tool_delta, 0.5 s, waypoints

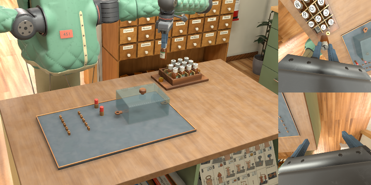R -577 577 1054, 0 100 0, -83 0 -56, 110. L 144 656 1622, 0 100 0, -30 0 -95, 23. Base. Camera 861, 2 50 87, 100 -4 0

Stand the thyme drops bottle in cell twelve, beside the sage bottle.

R500500500500500500500 L511458546500500500478 B500500500
